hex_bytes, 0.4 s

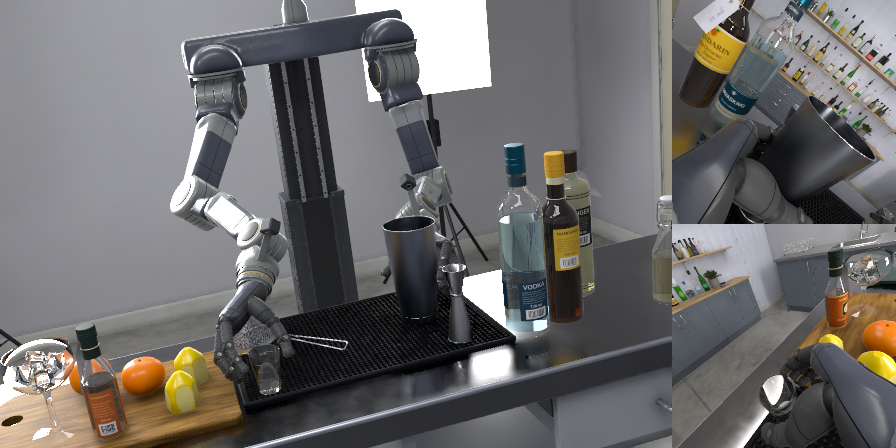R -179 486 1031, 43 64 -63, -83 0 -56, 63, tips 15 7 125, 21 86 126, 4 86 125, -12 86 122, -27 88 109. L 74 455 1225, -59 26 -77, -79 0 61, 96, tips 15 9 124, 21 -104 125, 4 -104 125, -13 -105 122, -28 -102 103. Camera 547, -4 27 96, 99 14 0

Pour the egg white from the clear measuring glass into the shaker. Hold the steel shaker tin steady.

9038005ED8008008002FB8007D180080083180080082D8008008348007FD8337EB8257FB5FE80080080001780080D8008007F37FA8007F2800800800800800800800
